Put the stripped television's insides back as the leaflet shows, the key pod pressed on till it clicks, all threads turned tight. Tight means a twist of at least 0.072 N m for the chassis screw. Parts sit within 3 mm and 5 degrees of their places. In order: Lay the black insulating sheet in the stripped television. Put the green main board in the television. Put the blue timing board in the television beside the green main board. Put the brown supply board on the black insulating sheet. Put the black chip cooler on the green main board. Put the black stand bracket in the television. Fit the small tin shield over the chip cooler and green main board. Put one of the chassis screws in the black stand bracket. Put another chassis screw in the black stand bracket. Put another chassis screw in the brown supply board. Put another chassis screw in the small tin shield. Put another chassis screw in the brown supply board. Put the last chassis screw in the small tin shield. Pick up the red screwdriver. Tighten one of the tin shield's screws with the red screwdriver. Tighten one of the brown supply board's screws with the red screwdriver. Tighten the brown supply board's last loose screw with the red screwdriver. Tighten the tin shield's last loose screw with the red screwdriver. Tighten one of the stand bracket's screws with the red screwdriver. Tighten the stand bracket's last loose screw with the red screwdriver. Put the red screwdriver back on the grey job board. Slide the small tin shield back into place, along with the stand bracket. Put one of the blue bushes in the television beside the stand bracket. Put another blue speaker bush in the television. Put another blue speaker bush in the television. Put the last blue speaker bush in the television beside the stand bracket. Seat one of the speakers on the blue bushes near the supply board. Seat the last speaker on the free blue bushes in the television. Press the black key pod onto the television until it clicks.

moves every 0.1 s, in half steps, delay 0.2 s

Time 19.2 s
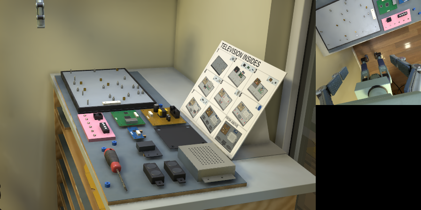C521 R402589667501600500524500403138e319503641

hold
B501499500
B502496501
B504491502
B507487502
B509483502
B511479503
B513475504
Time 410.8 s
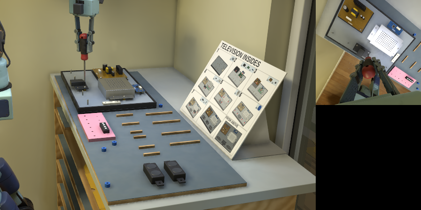C521 R437613692500600501598500481030e375508639

R498498500500394500500
R498500500500394500500
R498500498500394500500e503498492
R500500498502394500500
R498500498502400500500
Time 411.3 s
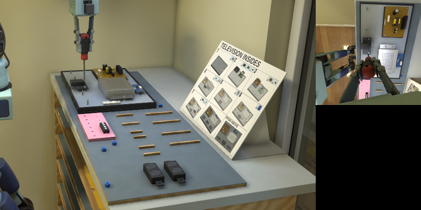C521 R436613691500600500561500579030e378507637

R500500498500440500500
R500498500500480500500
hold
hold
R502504498
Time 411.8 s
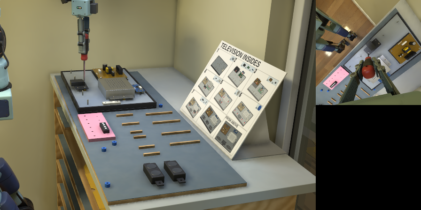C521 R436613691500600500517499599030e379507635

R502508498
R500508500
R500506500500508500500
R500504500500548500500
R500504500500592500500e491502515
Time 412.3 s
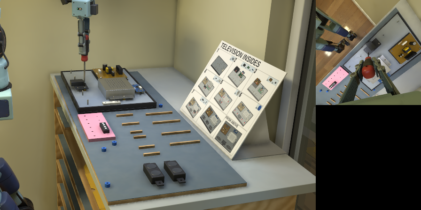C521 R436615691500600501518499598030e379507636

R500504502500610500500
R500504502498614500500
R502504502500614502500
R502504500500616502500e487506515
R500502502500616500500
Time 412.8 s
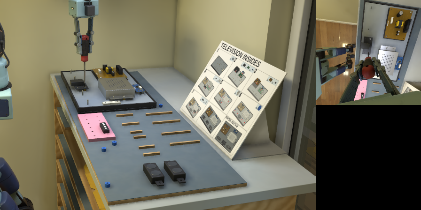C521 R437615691500600500588500548030e377507639

R500502502500614498500
R502502500500614500500e483504519
R502502500502616500500
R500502500500614500500
R502502500500614500500e478512528
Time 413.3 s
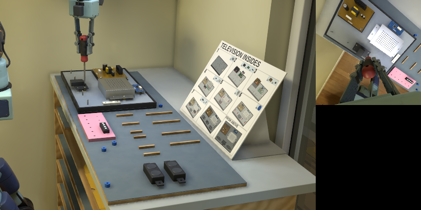C521 R437615691500600501576500435030e373509643

R502502500500616500500
R500502500500614500500
R500502500500612498500e466518536
R500502498500614498500
R500502500498616498500
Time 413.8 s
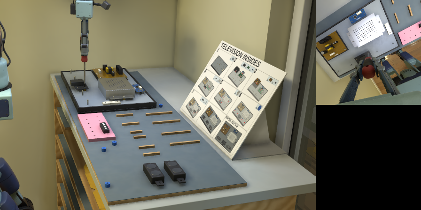C521 R437615691500600501488501401030e366512651

R500502498498616500500e460536553
R498502498498614500500
R496502500498616498500
R496502500498614498500
R498502500498606500500
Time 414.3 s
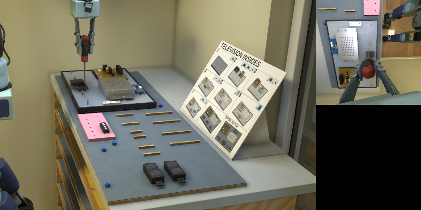C521 R437615690500600501406500466030e356521664

R500502500498564500500
R500502500498524500500
hold
hold
R500494498500488500500
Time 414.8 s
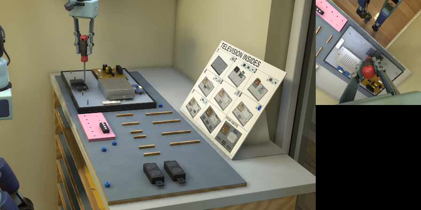C521 R436615691501600501404500527030e352528670

R500488498500474500500
R502490500500454500500e509484483
R502496500498436500500
R502498500498418500500
R502498500500404500500
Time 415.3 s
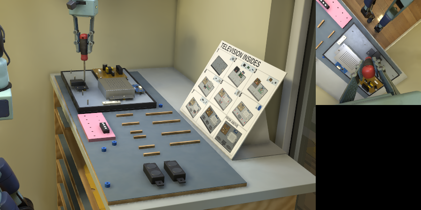C521 R437613690501600500400501501030e354524666

R502500502502396500500
R500500502502392500500
R500500502500396500500e531472458
R500498502500396500500
R500498504500394500500
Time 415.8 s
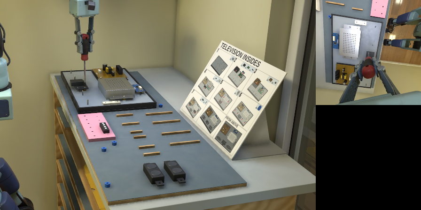C521 R437614691501600500441501420030e363514653

R500500502500394500500e530482468
R500500502500396500500
R500500502500396502500
R500498500500396500500e521492478
R498500500500394500500
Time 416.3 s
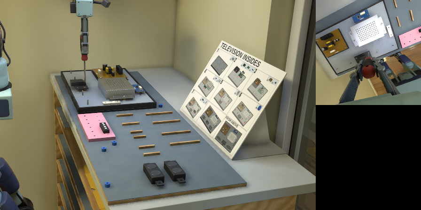C521 R437614691501600500536500407030e371509645

R496500500500392500500
R498500500500394500500
R498500500500396500500e511498489
R498500500500394500500
R498498502500394500500
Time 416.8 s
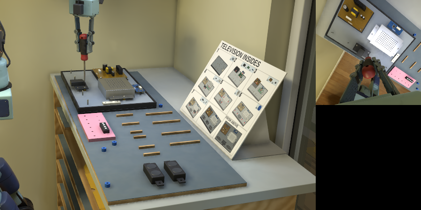C521 R437614691500600500598500481030e375508640

R500498500500394500500
R498500498500394502500
R498500498500392500500e506498494
R500500498500396500500
R500500498500402500500
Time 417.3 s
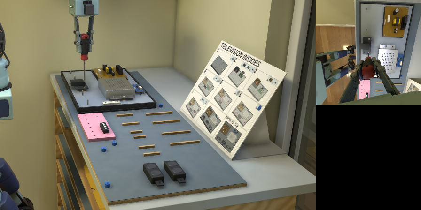C521 R436614691500600500568500574030e378507637

R500500500500438500500
hold
hold
R500500500500500500500
hold
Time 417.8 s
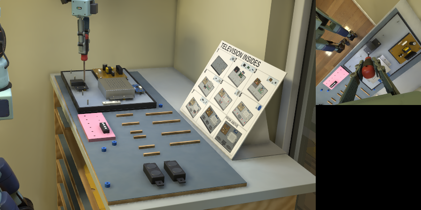C521 R436614691500600500517500599030e379507636

hold
R500504500
R500506498
R500508498
R500506500500506500500
R500504500500544502500
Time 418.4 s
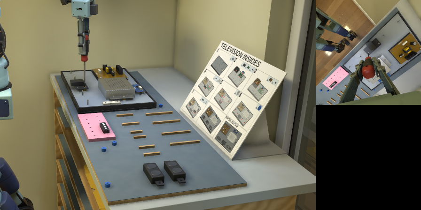C521 R436615691501600500518499598030e379507636

R500504502500584502500
R500504502500602500500e489504515
R500504502500606500500
R500504502500606500500
R500504502500608502500
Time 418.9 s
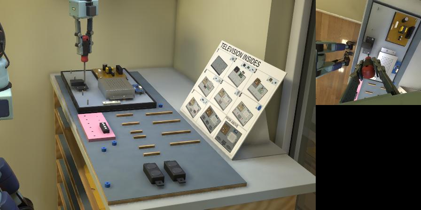C521 R436615691501600500584499554030e377507638

R500504502500608500500e487506517
R500504502500600500500
R500504502500562500500
R500504500500522502500
hold
